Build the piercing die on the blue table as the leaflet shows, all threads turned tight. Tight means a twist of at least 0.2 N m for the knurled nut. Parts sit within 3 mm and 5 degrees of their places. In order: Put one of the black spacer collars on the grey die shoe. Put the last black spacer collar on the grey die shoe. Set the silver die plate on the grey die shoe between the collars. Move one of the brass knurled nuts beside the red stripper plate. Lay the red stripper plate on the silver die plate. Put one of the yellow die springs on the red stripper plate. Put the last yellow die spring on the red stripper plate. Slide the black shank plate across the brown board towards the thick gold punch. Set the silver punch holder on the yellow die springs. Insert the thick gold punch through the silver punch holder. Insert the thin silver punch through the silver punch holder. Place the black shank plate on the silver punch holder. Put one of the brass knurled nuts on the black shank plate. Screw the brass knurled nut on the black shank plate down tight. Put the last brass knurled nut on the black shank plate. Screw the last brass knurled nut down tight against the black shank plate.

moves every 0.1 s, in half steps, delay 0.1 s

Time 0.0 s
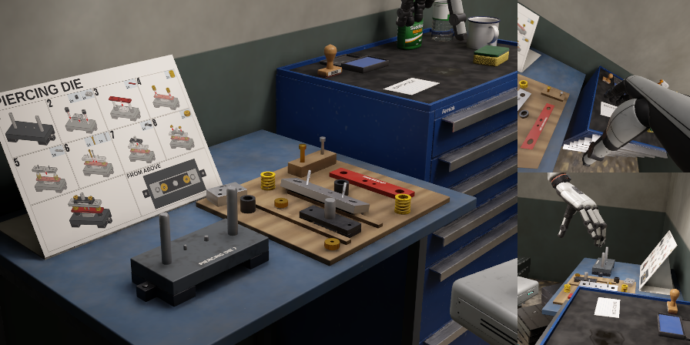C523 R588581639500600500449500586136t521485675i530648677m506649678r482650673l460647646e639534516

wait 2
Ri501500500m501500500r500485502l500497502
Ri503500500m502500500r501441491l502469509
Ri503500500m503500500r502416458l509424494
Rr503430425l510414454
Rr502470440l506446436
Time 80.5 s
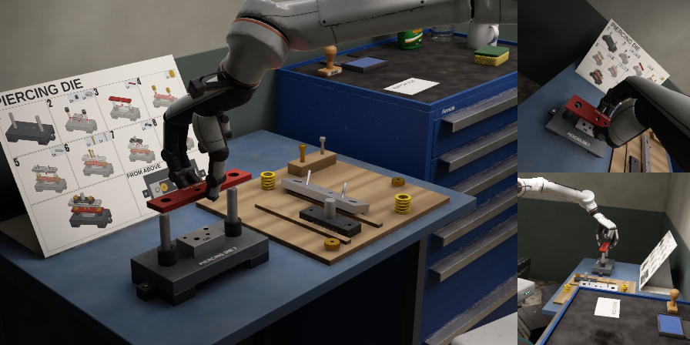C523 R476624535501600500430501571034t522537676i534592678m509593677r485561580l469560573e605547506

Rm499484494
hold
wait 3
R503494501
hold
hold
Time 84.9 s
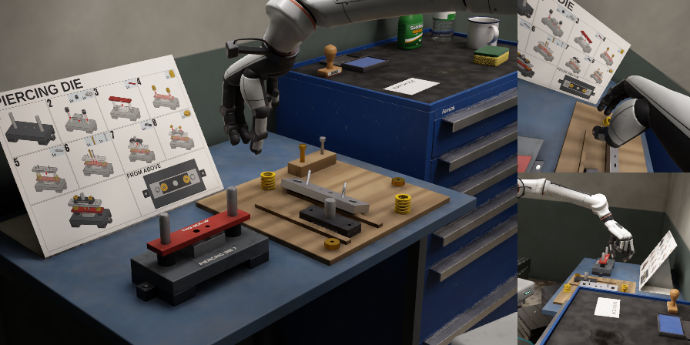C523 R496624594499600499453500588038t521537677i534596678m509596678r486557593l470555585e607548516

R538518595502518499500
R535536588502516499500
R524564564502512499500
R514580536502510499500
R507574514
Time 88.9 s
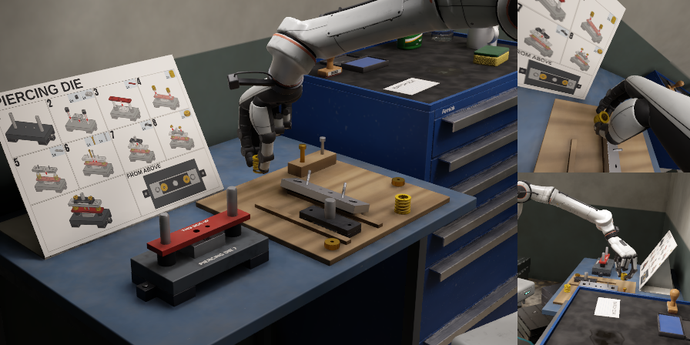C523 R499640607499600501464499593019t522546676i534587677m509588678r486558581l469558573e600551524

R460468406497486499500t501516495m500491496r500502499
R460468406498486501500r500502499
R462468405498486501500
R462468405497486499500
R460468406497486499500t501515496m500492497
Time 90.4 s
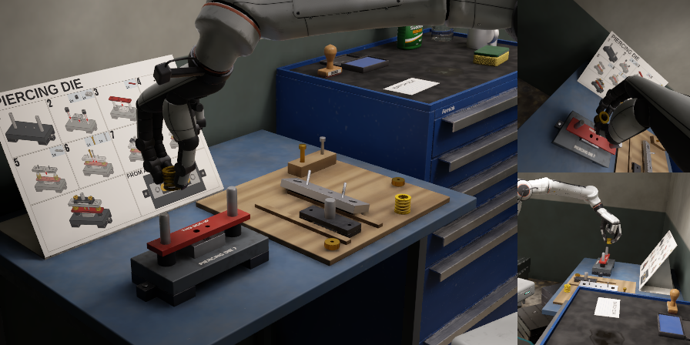C523 R465617528500600501431500572019t521546676i534586678m509588677r486561579l469559572e596551505

R491536478498498501500
R499526494
hold
hold
R503496501498500501500
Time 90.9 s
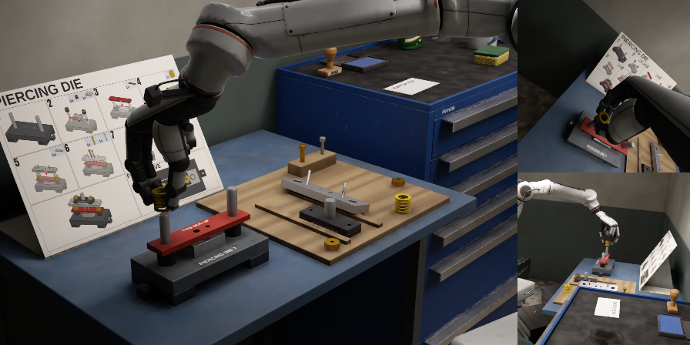C523 R463622523500600500430500571019t521546676i534586678m509588677r486561579l469559572e593552504

hold
hold
R503498501
R503502501501500502500
R504504498
R504504498501500502500
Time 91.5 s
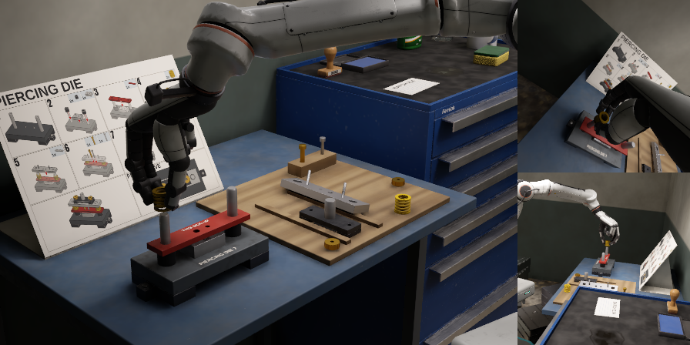C523 R463622523500600500430500571019t521546676i534586678m509588677r486561579l469559572e594552504

R504504498
R504506498501500502500
R502506499
R503508501
R503510501
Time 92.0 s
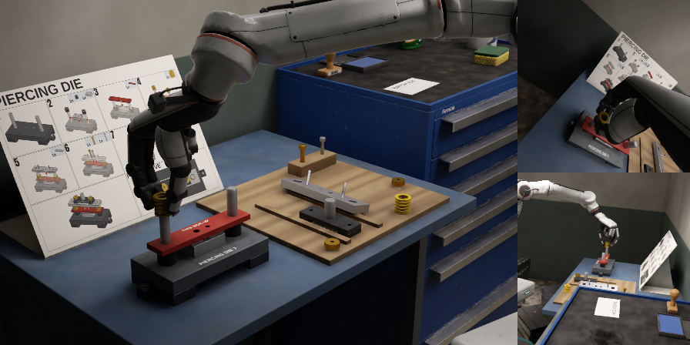C523 R463624522498600501430498571019t521546676i534586678m509588677r486561579l469559572e594551504

R503510501
R503506501
R503502501
hold
hold
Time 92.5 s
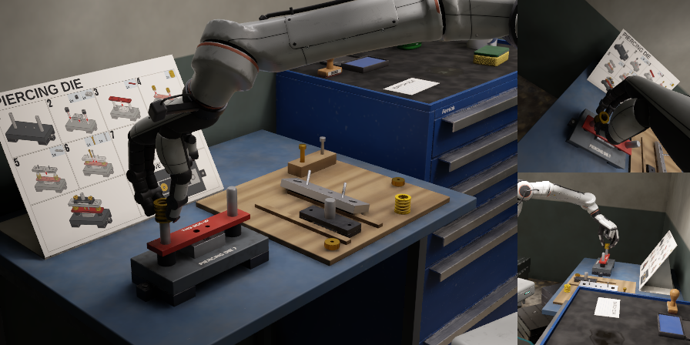C523 R463627522499600501430498571019t521546676i534586678m509588677r486561579l469559572e594551504

R502520499
R502540499
R503548501
R503536501
R503520501
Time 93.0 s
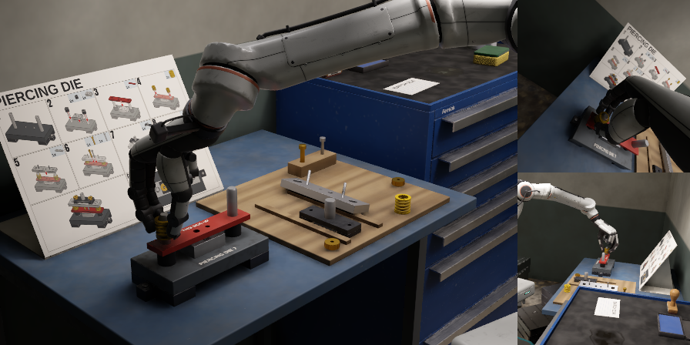C523 R463635522499600501430499571019t521546676i534586678m509588677r486561579l469559572e593552504

hold
hold
Rt501511497i499495498m500495498
Rt500504499i500498499m500498499
Rt500499500i500501500m500501500
Rt500498500i500501500m500501500
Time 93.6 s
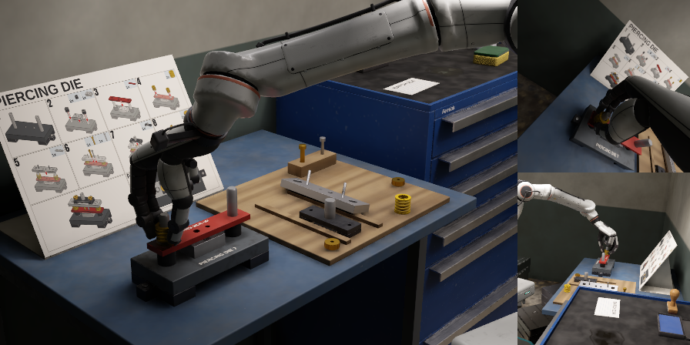C523 R463637523498600501430498571020t521546676i534586677m509588677r486561579l469559572e593552504

Rt500498500i500502500m500502500
Rt500498500i500502500m500502500
Rt500495500i500506500m500505500r500499502l500499502
Rl500500504
Ri500505500r500497508l501497507
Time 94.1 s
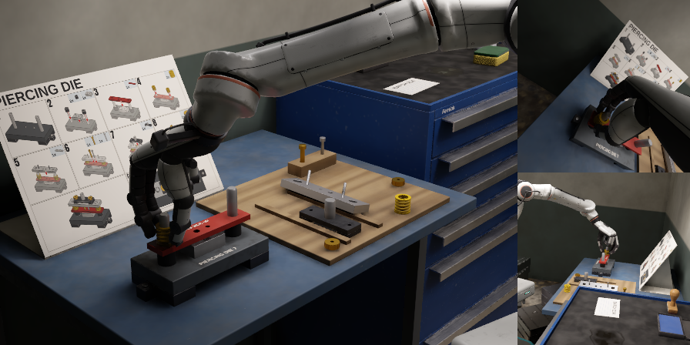C523 R463637522498600501430498571030t521540676i534591677m509593677r486560581l469559574e593552504

Rr500498505l501499504
Rm500501500r500496506l502497505
Rt500499501r500497505l501498504
Ri499500501l501498504
Rr500500503
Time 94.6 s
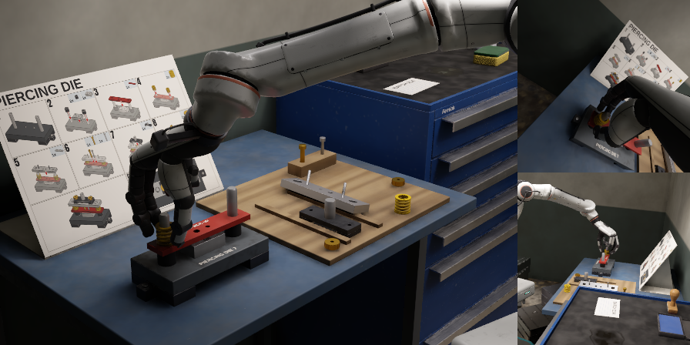C523 R463637522498600501430498571036t521538677i534595677m509595678r486555590l470555582e593552504

Rr500501502l500501502
R502496499t501499500i500501500m500501501
R502476499r500501502
R505452502m500501500
R519430510500498500500
R535424520500496500500
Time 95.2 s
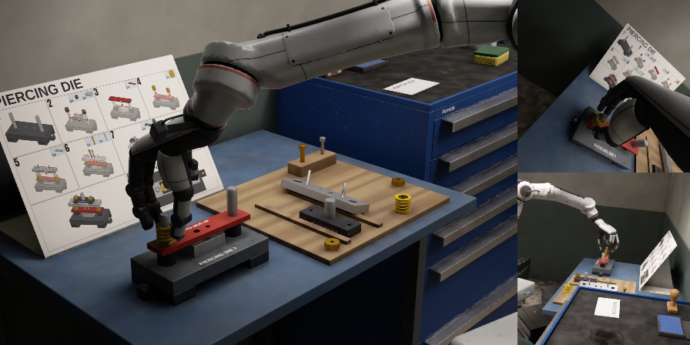C523 R463632523498600501430498571038t522537677i533596678m509596678r486557593l470556584e594552504

R559442535500490500500
R578472545499484498500
R586494552497480499500
R588504551498476501500
R589508550500476500500
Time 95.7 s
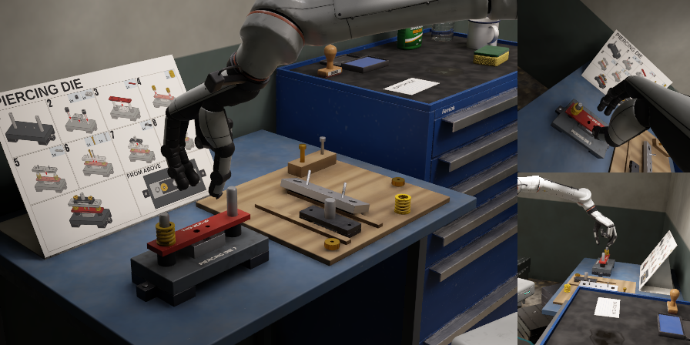C523 R477620531498600500423499564038t522537677i533596678m509596678r486557594l470556585e613546506

R590508552501476497500
R588510551501474497500
R589510553499474498500
R588508551499476498500
R589510553499474498500
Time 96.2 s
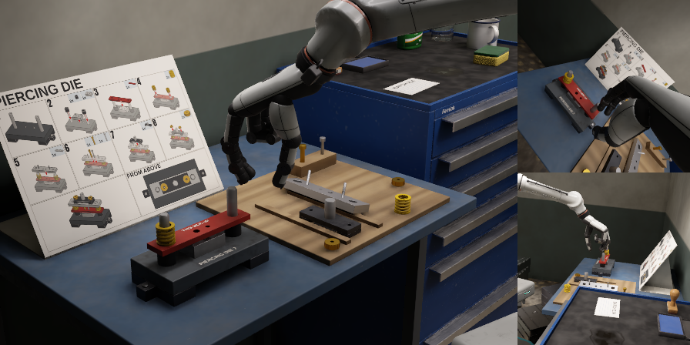C523 R504623547498600500409498542038t522537677i533596678m509596678r486557594l470556585e633544503

R589510553499474498500
R588508551501474497500
R588508551501474497500
R588510551499474498500
R586510552499474498500
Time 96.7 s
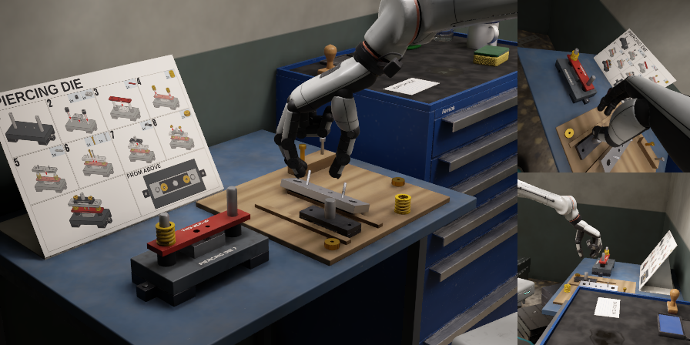C523 R528626562498600500402498518038t522537677i533596678m509596678r486557594l470556585e640545495

R588512551500474496500
R588512551500474496500
R588512551500474496500
R588516551499474494500
R585524550499476494500
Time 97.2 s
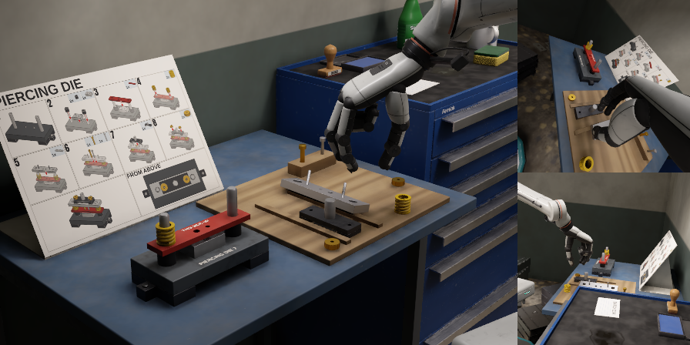C523 R549628575497600500400497496038t522537677i533596678m509596678r486557594l470556585e635544495

R570544543497482495500
R555562532497486495500
R532562517
R514552506
R504528500
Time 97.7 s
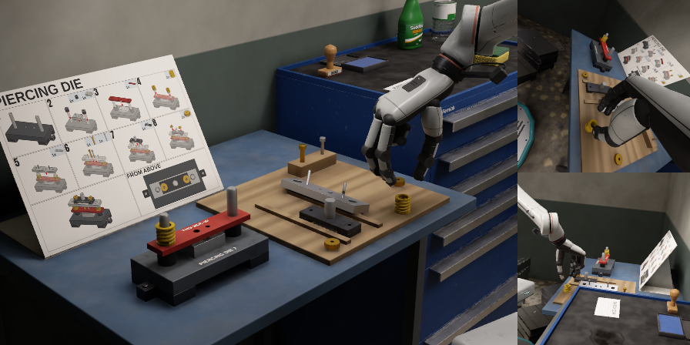C523 R568641586499600500402499478038t522537677i533596678m509596678r486557594l470556585e629544506

hold
hold
hold
R500500500
R500510500
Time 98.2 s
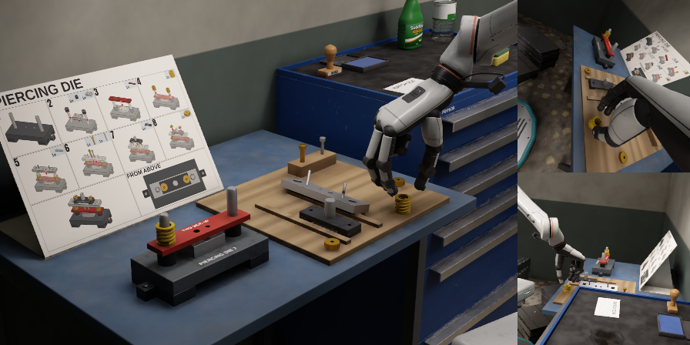C523 R569645587500600500402500478038t522537677i533596678m509596678r486557594l470556585e629544507

R500526500503498501500
R500536500
R502538499
R502528499
R502512499
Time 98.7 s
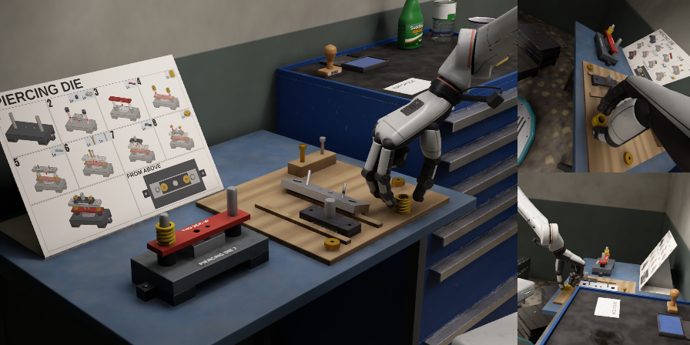C523 R569651587500600501403500477038t522537677i533596678m509596678r486557594l470556585e628544510

hold
hold
Rt500504500i500496500m500497500
Rt500506500i500494500m500492500
Rt500506500i500494500m500495500
Rt500505500i500494500m500495500
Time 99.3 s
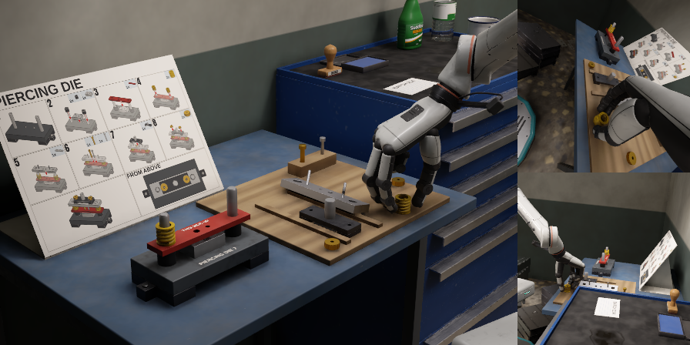C523 R569654587500600501403500477032t522540677i533593678m509593678r486557594l470556585e628544511

Rt500501500i500499500m500499500
Rt500506498i500497499m500496499r499501499l500500499
Rt501514496i499493498m500493498r500501496l501500496
Rt501521494i499490497m500490496r500500496
Rt501519494m500490496r500500496l501501496
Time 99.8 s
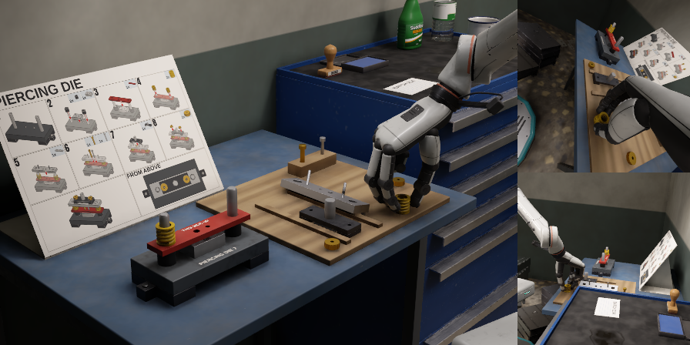C523 R569654587500600501403500477022t522545676i534588678m509589678r486557593l470556584e628544511

Rt500516495i499493498r500500496l501501496
Rt500510497i499496499m499492497r500500496
Rr500501496l500501497
Rt500509498r499501496l500501497
Ri499497499r499501496l500501497
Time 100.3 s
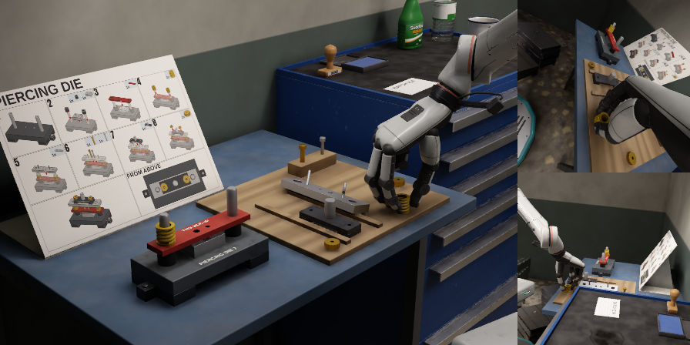C523 R569654587500600501403500477019t522546676i533586678m509589678r486557586l470557577e628544511

Rm500493498r500501496l500501497
Rt500509497l500501497
R499500498t499508498m500494498r500502498l500501498
Ri500498500
Rr499502499
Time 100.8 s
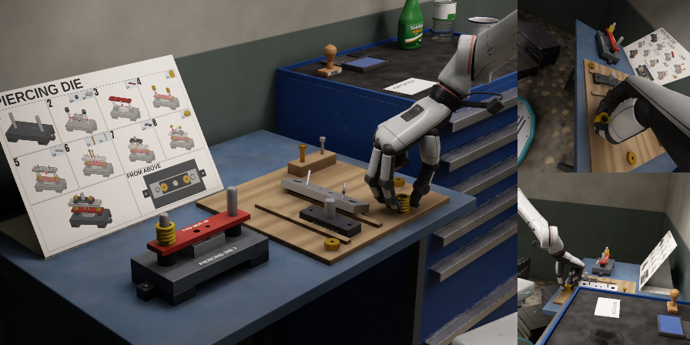C523 R569654587500600501403500477020t522546676i533585677m509588678r486559580l469559572e628544511

R502500499r499502499
Rt500508498m500495498
Rt499507498i500499499
Rt499506498
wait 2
Rt500510498i499498500m500494498
Rt500511497i499497499m500493497
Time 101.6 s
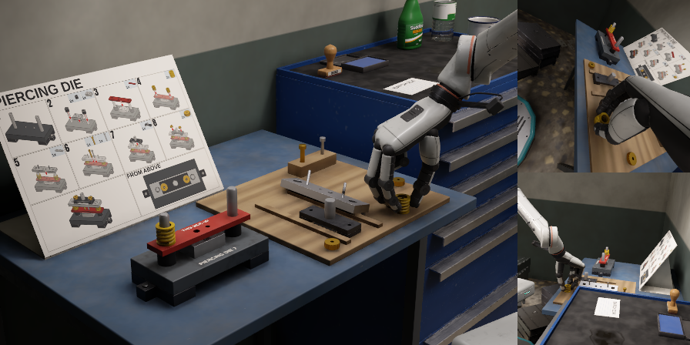C523 R569654587500600501403500477020t522545676i534585677m509588678r486561579l469559572e628544511

hold
R499486498
R496464497
R479444491500504500500t500511497
R455436478500508500500
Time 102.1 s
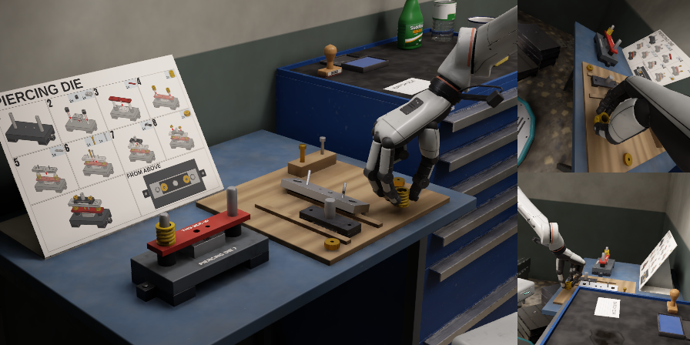C523 R568650586500600501403500478020t522546676i533585677m509588678r486561579l469559572e628544509

R431440468500514500500t500513496i500496499m500492496
R416452460500518500500t500515496i500495499m500491496
R412462456500520500500m500490496
R411464454499520503500t500515496
R410464457500520504500m499490496
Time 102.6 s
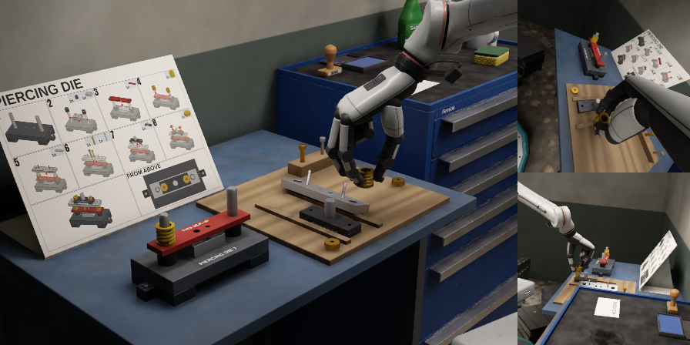C523 R547635576502600500400502493019t522546676i534585677m509588678r486561579l469559572e632544500

R410464457502522504500t500514496
R410466457501522502500t500513497i499496499m499491497
R407464456499520503500t500512497i499497499
R410466457500520504500t500511497
R410464457500520504500t500510497m500492497
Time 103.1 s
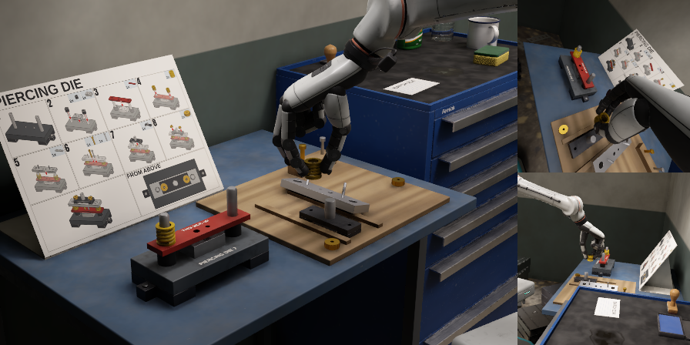C523 R524626565502600500401502511019t522546676i534585678m509588678r486561579l469559572e634544501

R410464457502520504500t499509497i499498499m500493497
R410464457501522502500t499509498
R411472459499520503500
R412482458500516504500t500511497i500497499m500492496
R431504466502510504500
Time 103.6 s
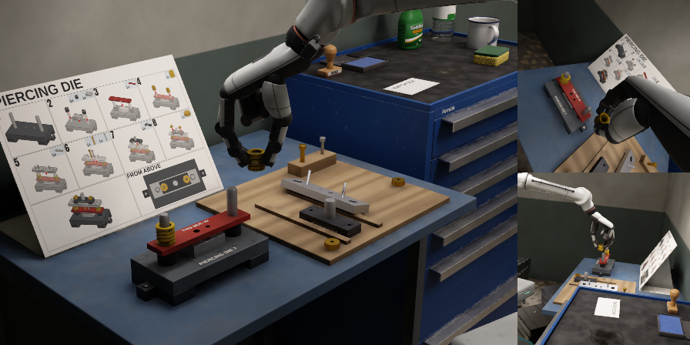C523 R496617552501600499405501532020t522545677i533585677m509588678r486561579l469559572e625544506

R463528481m500492497
R488534495
R500518500499500503500
hold
hold
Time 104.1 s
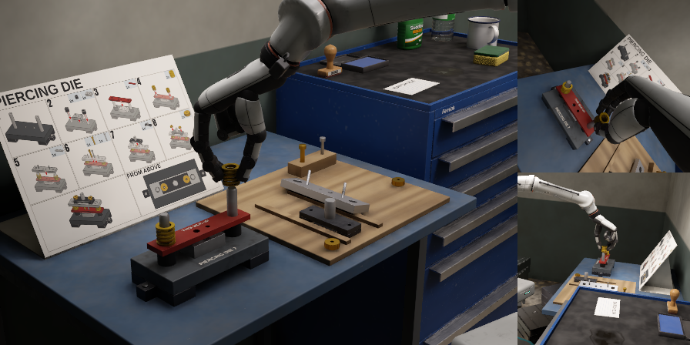C523 R488622548500600500406500535020t522546676i534585677m509589678r486561579l469559572e618545508

hold
hold
hold
R504498503
hold
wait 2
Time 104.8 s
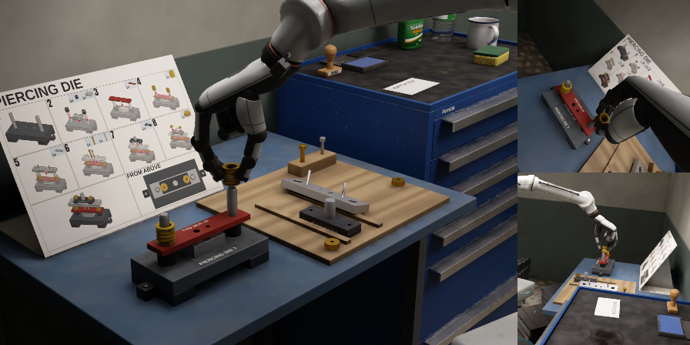C523 R489622548500600500406500535020t522546676i534585677m509589678r486561579l469559572e618545508

R504500498
R503502496
R502502495
R502504495
R503504496
R502504499
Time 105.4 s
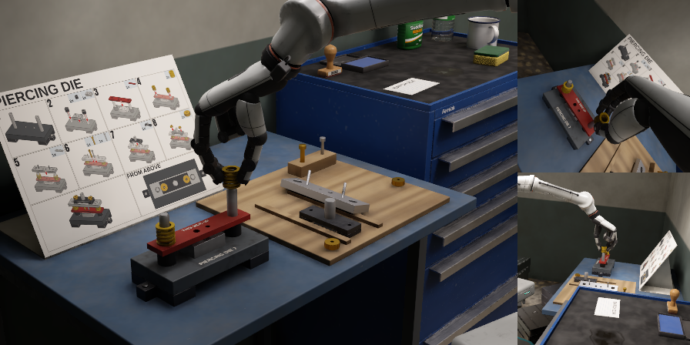C523 R489623547500600500406500535020t522546676i534585677m509589678r486561579l469559572e619545508

R503506501498502501500
R503508501
R503510501500500500500
R503510501
R502508499t501511497m499491496
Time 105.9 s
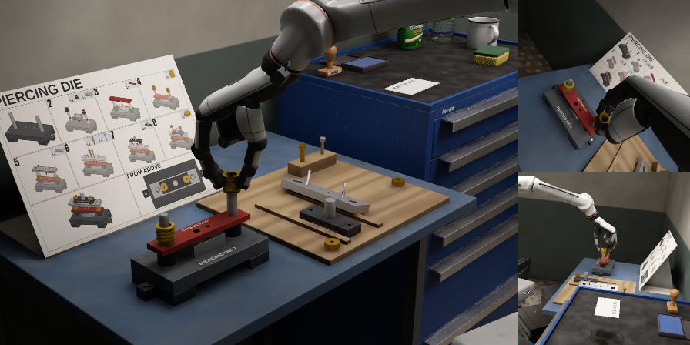C523 R489625547500600499407500536020t522546676i534585677m509589678r486561579l469559572e618545508

hold
hold
R503496501
hold
R503508501t500512496m500491496
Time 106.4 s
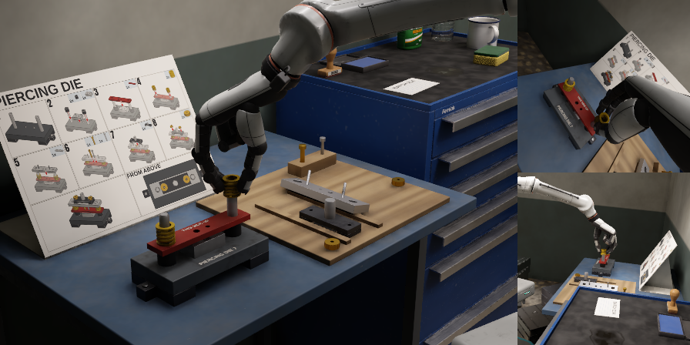C523 R489627547500600499406500535019t522546676i534585677m508588677r486561579l469559572e618545508

R502528499t500510497i499498500m500492497
R502542499t499508498i499499500m500493497
R503542501t499509498i499498500m500492497
R503528501t499510498
R504512500t500511497i500497499
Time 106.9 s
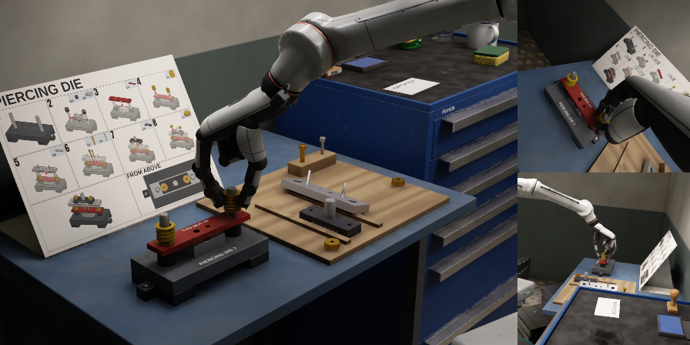C523 R489634547500600499406500535020t522546676i533586678m508588677r486561579l469559572e616545509

hold
Rt499510497i500498499
R502498499t499509498
Rt500505499i500499500m500496499
Rt501500500i500500501m500499500
Rt500499500i500501500m500501500
Rt500499500i500502500m500502500
Rt500498500i500503500m500502500
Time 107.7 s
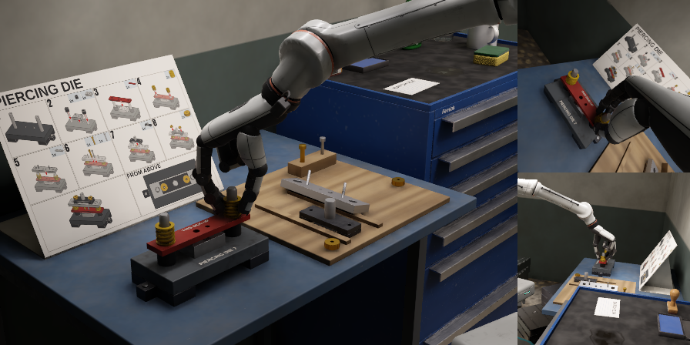C523 R489636547500600499407500535022t523544677i534586678m509590678r486561579l469559572e616545509

Rt500497500i500503500m500503500
Rt499494500i500507500m500505500r500498505l501498504
Rm500504500l500498504
Rm500502500r500497510l501497508
Rl500499505
Rr500500505l501500504
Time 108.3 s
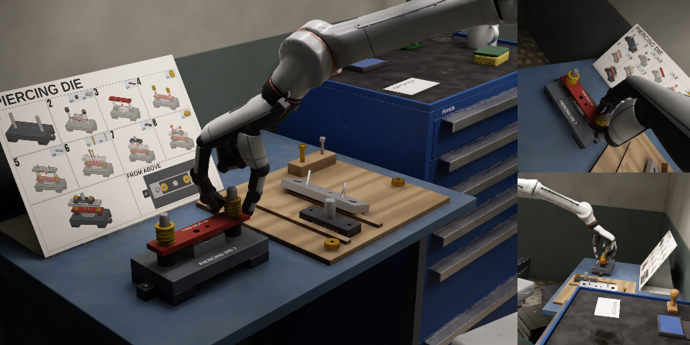C523 R489636547500600499406500535035t522538677i534594678m509595678r486558585l469557577e616545509

Rr500500503l501500502
Rr500500503l501500502
Rl500500502
Rr500500502l500500502
R503484501t500501500i500499500l501499502
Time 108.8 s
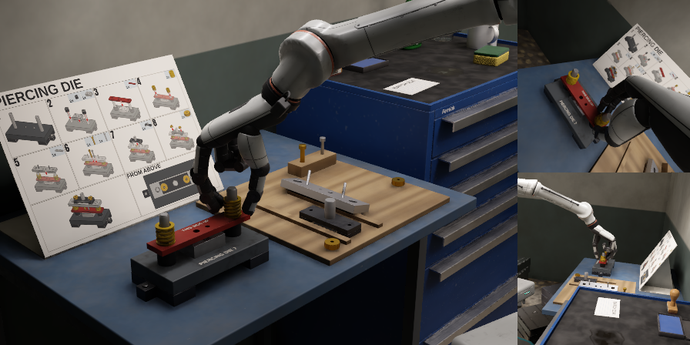C523 R489636547500600499406500535036t522538677i534595678m509595678r486558592l470556582e616545509

R503460501t500507499i500497499m500497499r500500499l501499500
R510436506500502500500t500502500i500498500m500498500r500499500l501500501
R525418514500506500500t500505499i500498500m500498500l501500500
R550430526500512500500t500510497i499495499m500495498r500500497l500501497
R577468539500520500500t500501500i500499500m500499500r500501500l500500501
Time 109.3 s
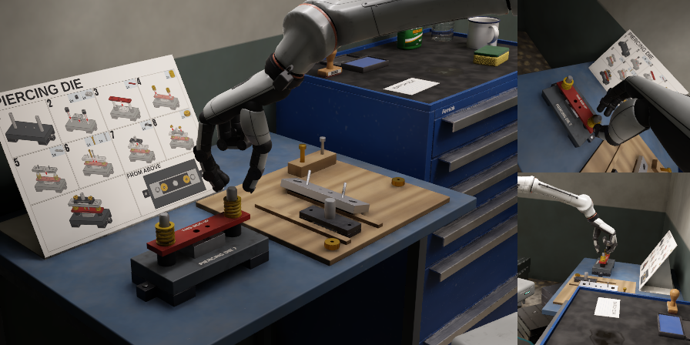C523 R490627548500600499407500537030t522542676i534592678m509593678r486557593l470556584e620544507

R592504547500524500500t499496501i500501500r500500501l500500501
R597520551501526497500
R597528551501526497500
R594530550501526497500
R590538548501526497500
